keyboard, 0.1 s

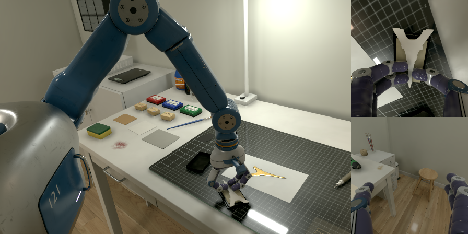R 174 390 -20, 90 27 -33, -32 -10 -94, 126, tips 0 -75 146, 12 74 147, -12 74 147. L 84 554 621, 1 100 1, -97 1 -26, 4, tips 0 13 129, 12 -10 131, -12 -8 131. Camera 579, -6 45 89, 99 12 0

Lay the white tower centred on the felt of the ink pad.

L> x4
